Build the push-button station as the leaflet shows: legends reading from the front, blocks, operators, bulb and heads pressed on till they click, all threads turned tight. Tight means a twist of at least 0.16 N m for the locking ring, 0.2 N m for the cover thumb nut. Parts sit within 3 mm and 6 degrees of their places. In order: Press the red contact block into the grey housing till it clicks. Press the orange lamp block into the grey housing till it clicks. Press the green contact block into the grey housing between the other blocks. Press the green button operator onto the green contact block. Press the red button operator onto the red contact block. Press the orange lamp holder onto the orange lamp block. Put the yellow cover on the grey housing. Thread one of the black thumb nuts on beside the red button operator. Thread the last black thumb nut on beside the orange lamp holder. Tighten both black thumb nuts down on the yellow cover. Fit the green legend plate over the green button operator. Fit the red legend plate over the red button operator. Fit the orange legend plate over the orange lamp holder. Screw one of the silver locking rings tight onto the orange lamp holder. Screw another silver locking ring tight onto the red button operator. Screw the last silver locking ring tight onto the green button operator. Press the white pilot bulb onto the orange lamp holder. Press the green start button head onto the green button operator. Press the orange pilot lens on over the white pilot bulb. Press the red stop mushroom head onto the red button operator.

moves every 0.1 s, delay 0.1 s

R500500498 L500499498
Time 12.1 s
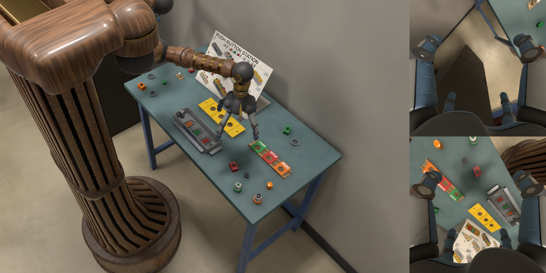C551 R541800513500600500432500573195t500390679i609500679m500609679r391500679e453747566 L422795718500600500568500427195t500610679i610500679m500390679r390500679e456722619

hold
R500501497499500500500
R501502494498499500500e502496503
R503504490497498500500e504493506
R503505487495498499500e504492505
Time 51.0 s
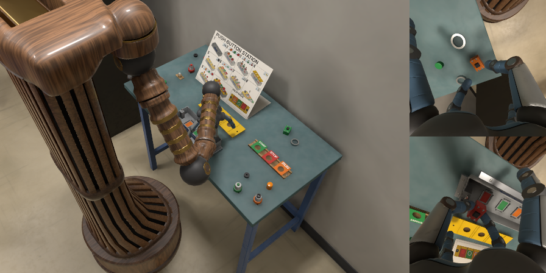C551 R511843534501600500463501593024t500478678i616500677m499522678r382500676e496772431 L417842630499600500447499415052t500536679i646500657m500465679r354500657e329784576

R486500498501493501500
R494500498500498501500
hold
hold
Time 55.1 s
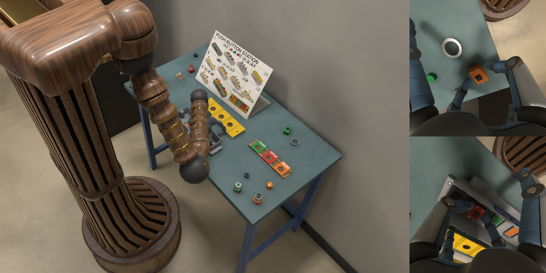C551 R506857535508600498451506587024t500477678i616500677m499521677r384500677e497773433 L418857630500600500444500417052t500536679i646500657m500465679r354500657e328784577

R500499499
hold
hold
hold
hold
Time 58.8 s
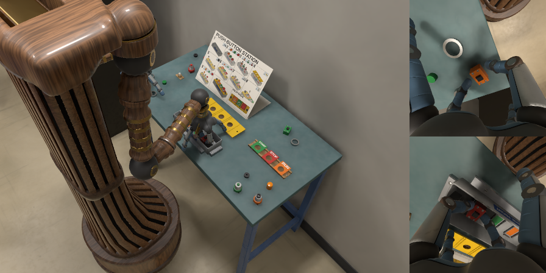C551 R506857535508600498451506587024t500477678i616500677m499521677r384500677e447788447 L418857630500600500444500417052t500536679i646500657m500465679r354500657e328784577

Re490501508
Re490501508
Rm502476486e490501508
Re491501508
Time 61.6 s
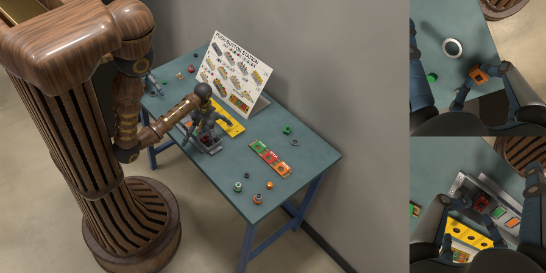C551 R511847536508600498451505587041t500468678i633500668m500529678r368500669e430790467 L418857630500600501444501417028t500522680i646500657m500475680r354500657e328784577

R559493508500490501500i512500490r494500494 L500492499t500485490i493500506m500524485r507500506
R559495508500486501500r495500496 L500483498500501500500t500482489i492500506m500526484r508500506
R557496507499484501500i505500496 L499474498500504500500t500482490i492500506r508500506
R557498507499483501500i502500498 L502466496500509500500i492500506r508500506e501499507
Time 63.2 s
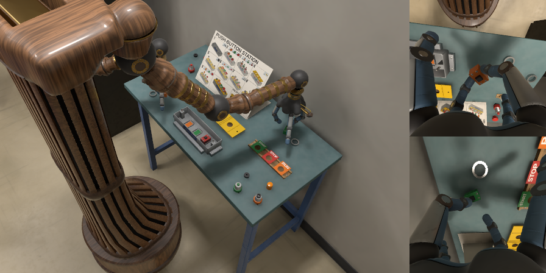C551 R610842552499600500401499510043t500468679i646500658m500531679r354500657e518765503 L455835592500600500400500506024t500521678i616500677m500477678r384500677e354790582

R505499501 L534500462500525499500
L535501462500524499500
R498499500500500499500 L535503462500522500500
L533505465500519500500
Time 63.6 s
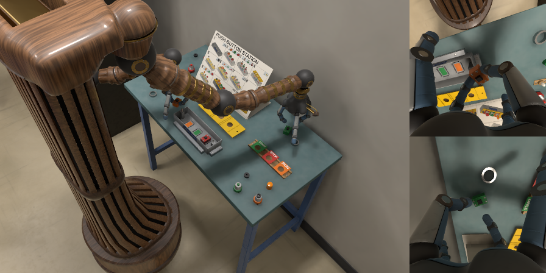C551 R614842552499600501400499509043t500468679i646500658m500531679r354500657e522762504 L472836575500600500410500544024t500521678i616500677m500477678r384500677e370792571

L527510471500516499500
L518514480500512499500
R497498500 L507514491500507499500
R497498500 L500511499500503498500
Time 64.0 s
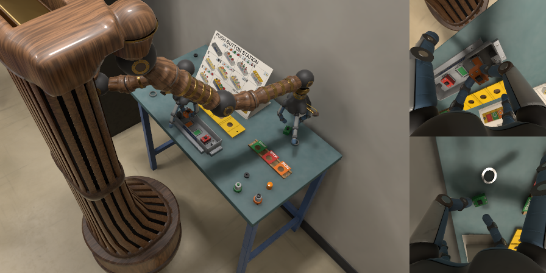C551 R614842552500600501400500509043t500468679i646500658m500531679r354500657e521762504 L484840562499600500424499565024t500521678i616500677m500477678r384500677e382791560

L498506501
L498501500500500499500
hold
hold
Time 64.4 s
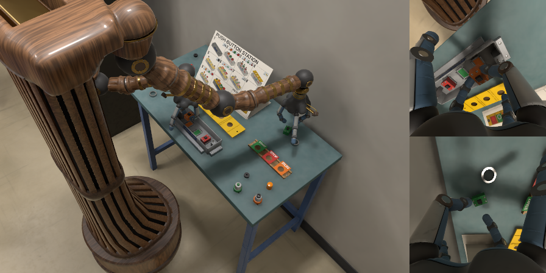C551 R614842553500600500400500509043t500468679i646500658m500531679r354500657e521762504 L485844562500600500426500568024t500521678i616500677m500477678r384500677e381791561

hold
hold
hold
hold
hold
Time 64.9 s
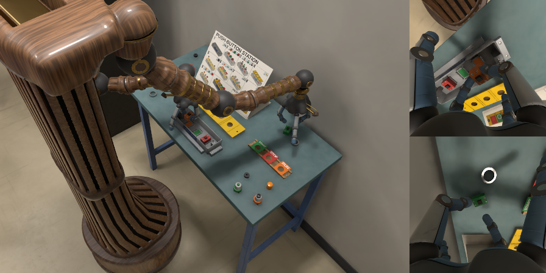C551 R614842552500600501400500509043t500468679i646500658m500531679r354500657e521762504 L485843562500600500426500567024t500521678i616500677m500477678r384500677e381791561

L498499501
R498498501
hold
hold
hold
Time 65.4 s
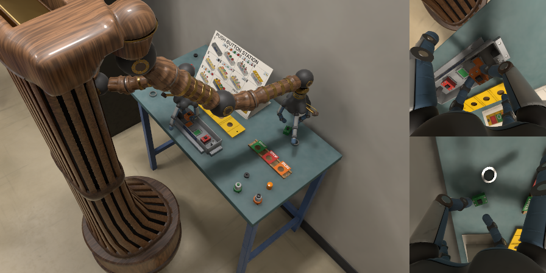C551 R614842553500600501400500509043t500468679i646500658m500531679r354500657e521762504 L485843562500600500426500567024t500521678i616500677m500477678r384500677e381791561

R495511498t500496500m500505500 L497504500502501500500
R492524497 L497510500505502500500
R493527497 L498511499506503500500
R496523499499500499500 L499510498506503500500
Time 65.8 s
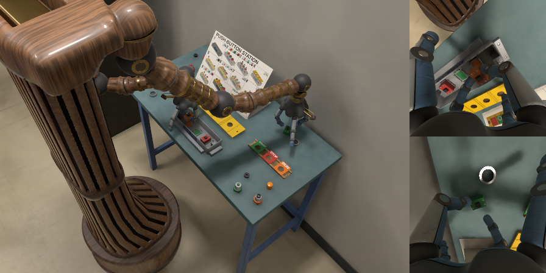C551 R612849552499600500400499509050t500465679i646500658m500535679r354500657e520763504 L484846562500600505428497569024t500521678i616500677m500477678r384500677e381791561

R497518500 L499510499506502500500
R497512500 L498511499506502500500
R498505500 L498511499505502500500
L498511500
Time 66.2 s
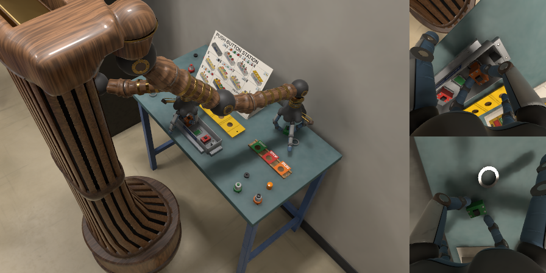C551 R612857552500600499400500509052t500465679i646500658m500536679r354500657e521762505 L484851562500599514430490571024t500521678i616500677m500477678r384500677e380791561

L498509500
L498506500500500500500
L497503498
L496501497m503525485r501500500
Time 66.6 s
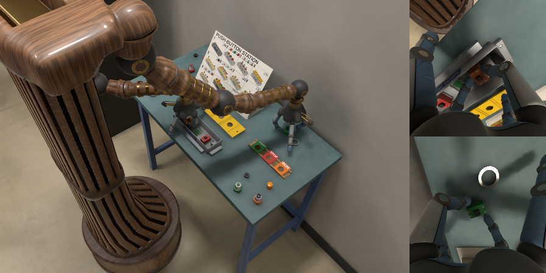C551 R612857552500600499400500509052t500465679i646500658m500536679r354500657e521762505 L484855562499599515431489571024t500521678i616500677m500477678r384500677e380791561

L497500496
L498500496
L499501498497500500500
L499502500494500500500
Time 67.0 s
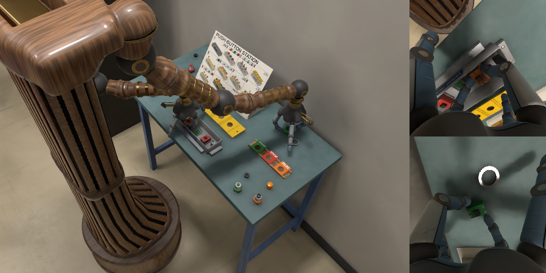C551 R612857552500600499400500509052t500465679i646500658m500536679r354500657e521762505 L484856561500599514430489571024t500521678i616500677m499477678r385500677e380791561

L499503500494499500500
L498503501496498499500
L498504501
L498507501499499500500
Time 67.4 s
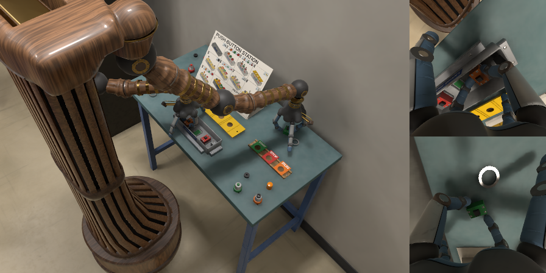C551 R612857552500600499400500509052t500465679i646500658m500536679r354500657e521762505 L484857561500600508429495570024t500521678i616500677m499477678r385500677e379791562

L498508501
L499508502t499482490m504523487
L498508502m501524487
hold
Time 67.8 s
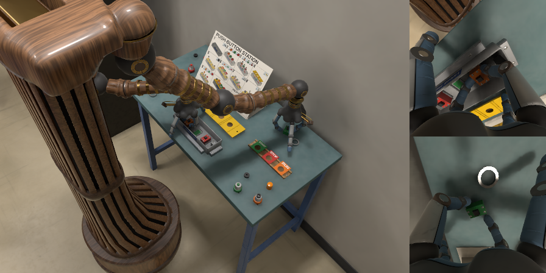C551 R612857551500600500400500509052t500465679i646500658m500536679r354500657e521762505 L484857562500600508428495570024t500521678i616500677m499478677r385500677e380791562

L498504501
L498501501
L498499501
L498498501
hold
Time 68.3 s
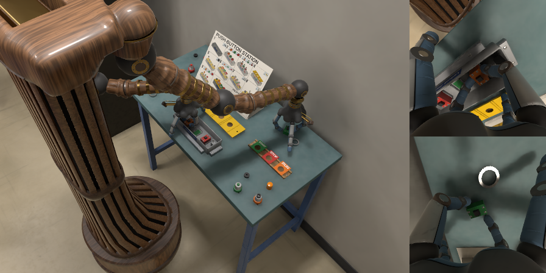C551 R612857552500600499400500509052t500465679i646500658m500536679r354500657e521762505 L484857562500600507429495570024t500521679i616500677m499478677r385500677e380792562

hold
hold
hold
R498499500500501500500t500506500m500495500 Lt500491495m500513493
L499499500500501500500t500501500m500501500
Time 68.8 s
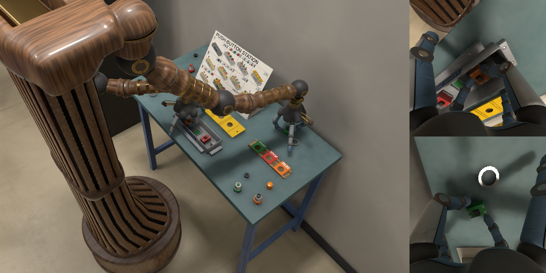C551 R612857552500600499400500509052t500465679i646500658m500536679r354500657e521762505 L484857562500600507429495570024t500521679i616500677m499477678r385500677e380791562

Lm500499500
Rt500506500m500495500 L498498500500499500500t500501500m500498500
Rt500505500m500495500 L498493500499500500500t500501500m500498500
Rt500505500m500495500 L499486501499502500500t500503499i502500499m500497499r498500499
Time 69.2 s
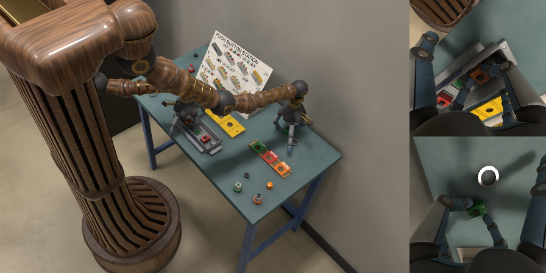C551 R612857552500600500401500510040t500471679i646500658m500531679r354500657e521762505 L484856562500600508429494570028t500524679i616500677m499476678r385500677e380791562

Rt500506500m500495500 L500477506499504500500t500508499i514500493m501493500r487500493
Rt500506500m500495500 L501470514499506500500t500507500i520500489m501494501r483500491
Rt500503498m500495498 L504473531499508500500i520500488r478500487
R498498500t500509494i497500503m500485492r505500505 L506480547499511501500t500501500i515500489
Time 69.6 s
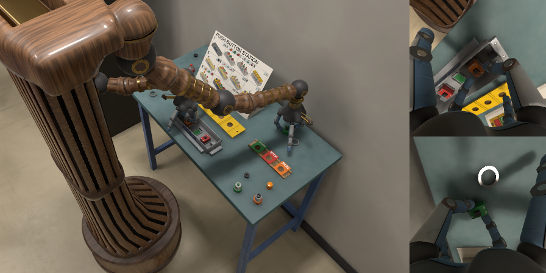C551 R612857552500600500401500510030t500477680i646500658m500527680r354500657e521762505 L485847565500600506433496574040t500530679i627500671m500470678r375500672e381791562

R499493500t500515490i493500506m500476486r507500506 L507487554499513501500i511500491r489500492
R499485500t500518490i493500506m500474485r508500506 L507491556499513501500r492500493
R498474500i492500506m499475486r508500506 L504492557499513501500i505500496r494500495e527495493
R496466499500502500500i492500506m497476486r508500506 L501492556499513500500
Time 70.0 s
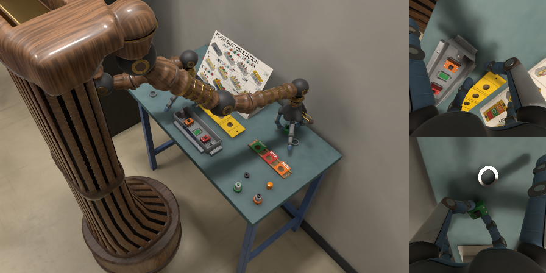C551 R612854552500600500401500510026t500478678i640500662m502524678r360500663e520763504 L488840587500600503448497585043t500531679i643500660m500469679r359500661e388790560

R486459499500504500500i492500506r508500505 L498494554499512500500r498500498
R473459499500505500500i492500505r508500505 L495494555500511500500
R460469500500506501500i492500505r508500505 L493495550500509499500
R449483499500506501500i494500504r508500505 L492496543500507499500r499500500
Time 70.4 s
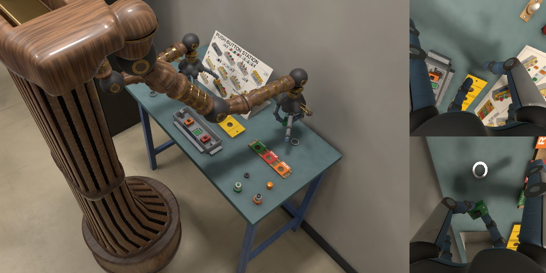C551 R606838551501600500401501515026t500479678i631500669m502524678r370500669e513770501 L488837612499600500466500594043t500531679i646500658m500469679r355500658e399788561

R443494499499507501500i493500504r509500505 L493498531501504500500
R441499499499507502500m496476486r508500504 L496500519
R441501499500507502500i497500501r506500503 L498501509
R441502498500508501500i497500501r505500502
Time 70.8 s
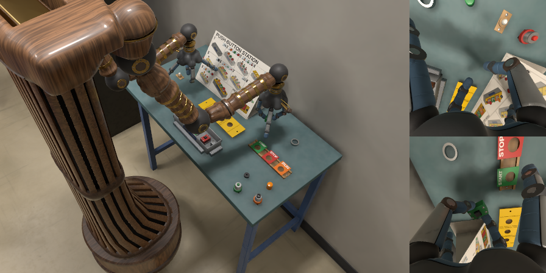C551 R582833551501600500403501525026t500479678i623500674m502524678r380500675e494781496 L486837627500600499472501596043t500531679i646500658m500469679r353500657e405786564

R441502499499508501500i497500501
R441501499499508501500i496500502
R441501499499508501500i495500502
R441502499499508502500
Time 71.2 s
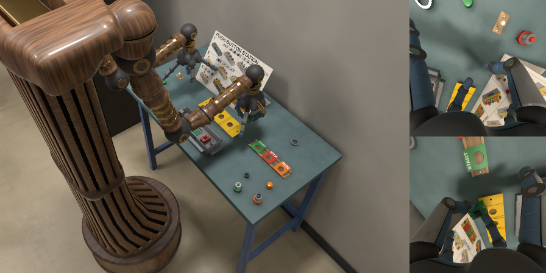C551 R557834550502600500407501537026t500479678i619500676m501524678r385500677e474789489 L486837627500600500472500596043t500531679i646500658m500469679r354500658e405786564

R441502499500508502500
R442501499500508501500
R442501499499507501500
R441502499499507501500
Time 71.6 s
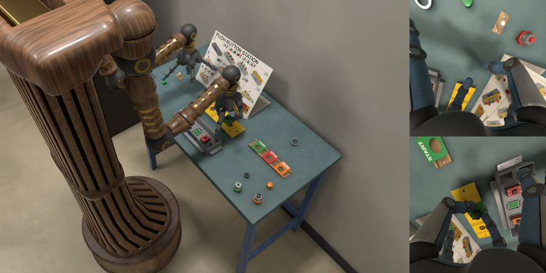C551 R531835550501600500413501549026t500479678i615500677m501524678r385500677e456792482 L486837627500600500472500596043t500531679i646500658m500469679r354500658e405786564

R441503499500506501500
R444504499500505501500
R452508499500505501500 L499499500
R462513499500504500500
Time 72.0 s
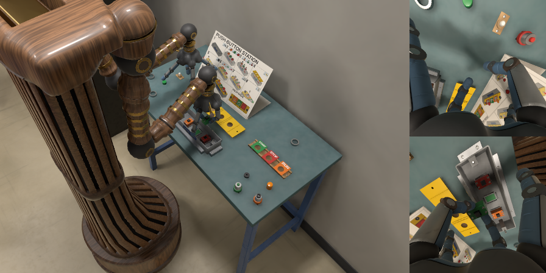C551 R506836549501600500418501557026t500479678i615500677m501524678r385500677e440792472 L486837627500600500472500596043t500531679i646500658m500469679r354500658e405786564

R479516499t501516491m496475486
R493515500500501501500
R498509500
hold
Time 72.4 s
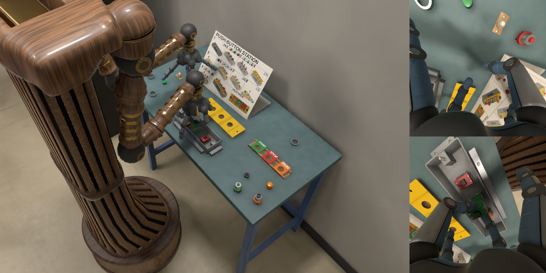C551 R495842549500600500420501560026t500478678i615500677m500524678r385500677e433790467 L486837627500600500472500596043t500531679i646500658m500469679r354500658e405786564

R499499499
hold
hold
hold
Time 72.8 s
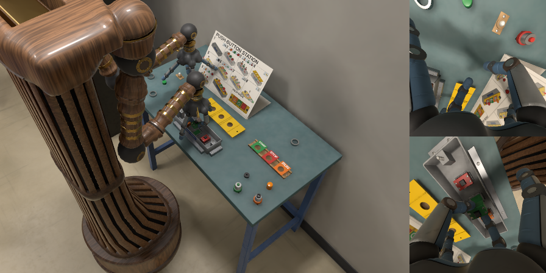C551 R496843549500600500420500561026t500478678i615500677m500524678r385500677e433790467 L486837627500600500472500596043t500531679i646500658m500469679r354500658e405786564

hold
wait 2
R500500499
L500499499
hold
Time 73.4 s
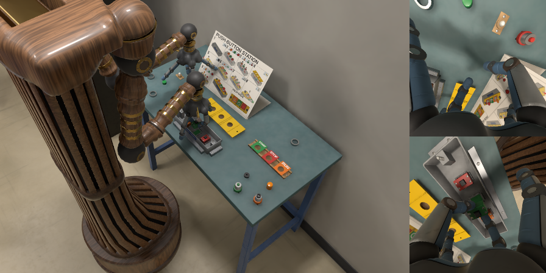C551 R496843549500600500420500561026t500478678i615500677m500524678r385500677e433790467 L486837627500600500472500596043t500531679i646500658m500469679r354500658e405786564

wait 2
Lt500503501i499500501m500497501r501500501
Lt500520506i491500507m500480506r509500507
Lt500547507i479500515m500452507r522500515
Lt500558503i471500518m500434501r529500518
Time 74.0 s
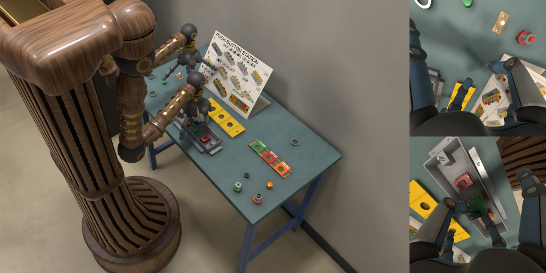C551 R496843549500600500420500561026t500478678i615500677m500524678r385500677e433790467 L486837627500600500472500596053t500537681i644500659m500464681r356500659e405786564

Lt500552496i472500514m500440494r527500514
Lt500534493i482500508
Lt500519495
Lt500510497r503500501
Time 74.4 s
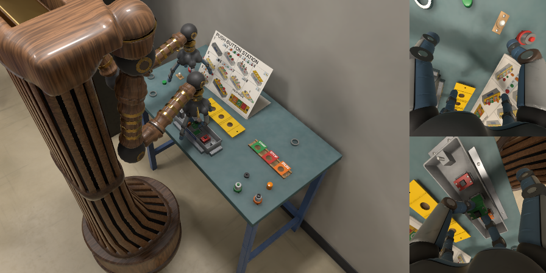C551 R496843549500600500420500561026t500478678i615500677m500524678r385500677e433790467 L486837627500600500472500596186t500601682i612500678m500396681r387500678e405786564

hold
hold
R501505500502500500500 Lt500489500i494500500m500505500r506500500
R502510500505499500500e491498498 Lt500486500i489500500m500511500r511500500
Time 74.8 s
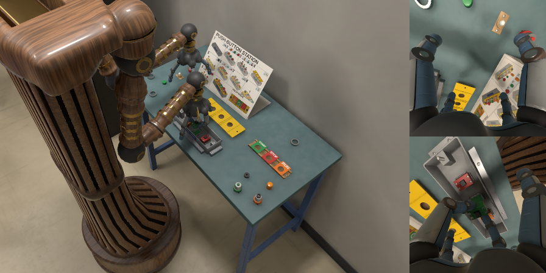C551 R496843549500600500420500561026t500478678i615500677m500524678r385500677e433790467 L486837627500600500472500596195t500611679i610500679m500391679r390500679e405786564

R501511499506499500500 Li488500500m500512500r512500500
R500510499506499499500 Lt500493500i489500500m500511500r512500500
R499511499507499499500 Lt500495500i489500500m500511500r512500500
R499511499507499500500 Lt500495500i489500500m500511500r512500500
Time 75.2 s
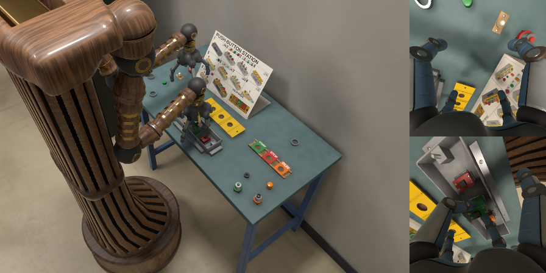C551 R497848549500600507419495559026t500478678i615500677m500524678r385500677e428789466 L486837627500600500472500596173t500597679i597500679m500404679r403500679e405786564

R499512499 Lt500495500i489500500m500511500r512500500
R499512499503500499500 Lt500493500i489500500m500511500r512500500
R499510500502500499500 Lt500492500i488500500m500512500r512500500
R499506499 Lt500492500i488500500m500512500r512500500
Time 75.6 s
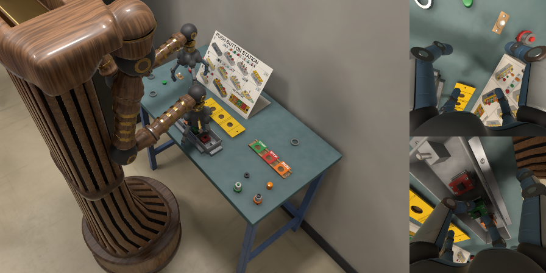C551 R497854549500599515419491558026t500478678i615500677m499524678r385500677e425788463 L486837627500600500472500596153t500590679i584500679m500417679r418500679e405786564

R497502497 Lt500491500i488500500m500512500r512500500
R495501496 Lt500491500i488500500m500512500r512500500
R497501496m499475485 Lt500491500i488500500m500512500r512500500
R499501496499500500500 Lt500491500i488500500m500512500r512500500
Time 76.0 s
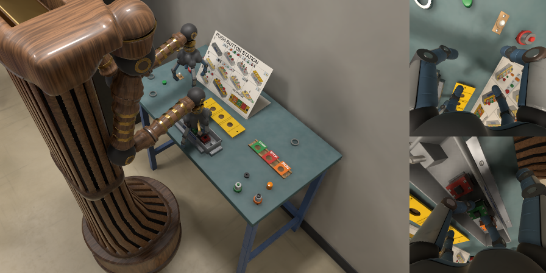C551 R496855548500599515419491558026t500478678i615500677m499524678r385500677e424788462 L486837627500600500472500596128t500578679i569500679m500431679r432500679e405786564

R499502498496500500500 Lt500490500i488500500m500512500r512500500
R499503500493500499500 Lt500489500i488500500m500512500r512500500
R499504500493499498500 Lt500488500i488500500m500512500r512500500
R499504500493498497500 Lt500488500i487500500m500512500r512500500
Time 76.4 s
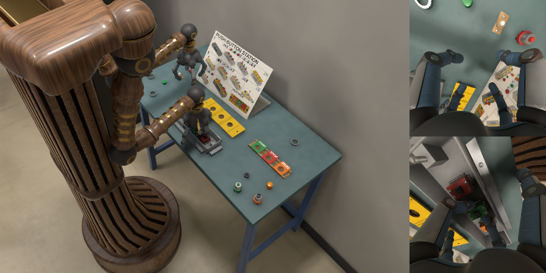C551 R496856548500599510419494558026t500479678i615500677m499524678r385500677e426789463 L486837627500600500472500596101t500566679i555500679m500445679r446500679e405786564

R500505500495498498500 Lt500488500i487500500m500513500r512500500
R500507501497499499500 Lt500487500i487500500m500513500r512500500
R500508501 Lt500487500i494500500m500506500r506500500
R500509501 Lt500487500i494500500m500505500r505500500
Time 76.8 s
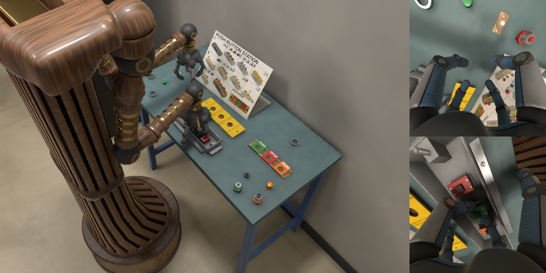C551 R496857549503600503417501556025t500479678i615500677m499524677r385500677e429789465 L486837627500600500472500596071t500551679i540500679m500460679r460500679e405786564

Rm501476488 Lt500494499i498500499m500502499r502500499
R500508500 Lt500496498i490500497m500510497r510500497
R500505500 Lt500497500i499500500m500502500r501500500
R500501500 Lt500496501
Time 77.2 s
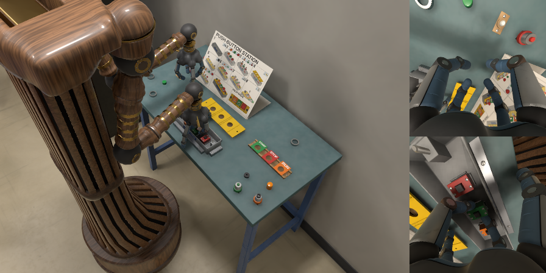C551 R496857549503600503417501556025t500479678i615500677m500524677r385500677e429790465 L486837627500600500472500596054t500540678i534500678m500465678r466500678e406786564

R500500500 Lm500497501
R500499500 Lt500498499i496500499m500503499r503500499
L498499499t500499500i501500500m500499500r499500500
Lt500499500i501500500
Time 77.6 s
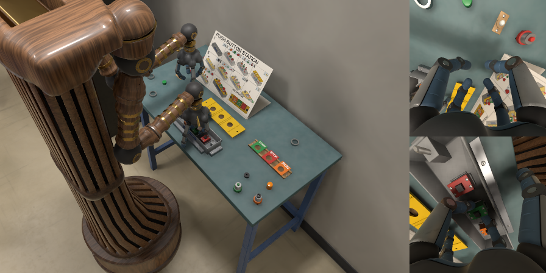C551 R496857549503600502417501556026t500478678i615500677m500524678r385500677e429790465 L486837627500600500472500596049t500536679i534500679m500467679r466500679e405786564

hold
hold
R500499500500500499500t500509496m500487494
Rt500500499m500499500
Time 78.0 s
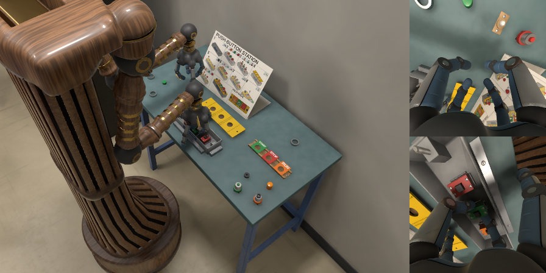C551 R496857549503600503417501556026t500478678i615500677m500524678r385500677e429790465 L486837627500600500472500596049t500535679i535500679m500466679r465500679e405786564

Rt500499500m500501500
Rt500499500m500501500
R499493499500499500500t500499500m500502500
R499485499t500498499m500502499
R500475497t500493500i513500494m500505500r487500494
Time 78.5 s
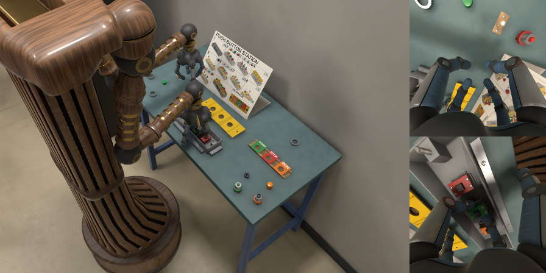C551 R496855549504600503417502556031t500476679i615500677m499526679r385500677e429790465 L486837627500600500472500596049t500535679i535500679m500466679r465500679e405786564

R502467492499500501500t500494500i520500489r483500491
R506467481498500502500i523500486r480500488
R510472472498500503500r484500489
R508481473i512500491r486500490
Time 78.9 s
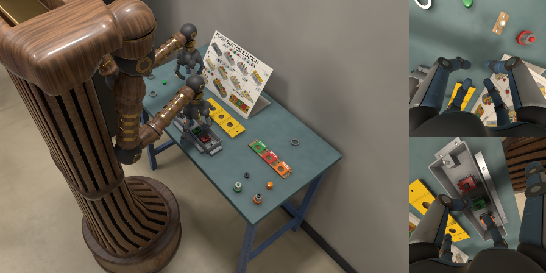C551 R498843545503600502417501556042t500470678i633500668m500531678r369500669e430790465 L486837627500600500472500596049t500535679i535500679m500466679r465500679e405786564

R506489480i507500494r490500492e497500502
R503495489498500501500i505500495
hold
Ri503500497
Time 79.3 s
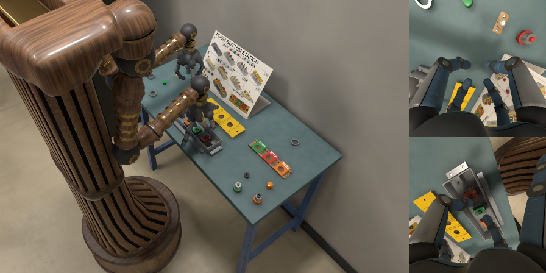C551 R501837536500600500417500556042t500469678i643500661m500531679r355500659e428789465 L486837627500600500472500596049t500535679i535500679m500466679r465500679e405786564

Ri503500497
Rt500499501i505500496
Rt500488505i500500499m500511504r505500504
Rt500466508i489500508m500537508r516500512
